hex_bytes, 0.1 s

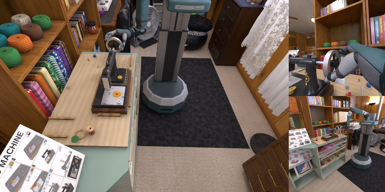R -171 533 893, -35 44 -83, -82 -57 4, 92, tips 16 -5 125, 19 102 125, 4 102 125. Base. Camera 1606, 2 75 66, 100 -2 0

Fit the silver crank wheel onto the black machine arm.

82C80383D80D82B8153218008008008008008007FE7F27FF800800800
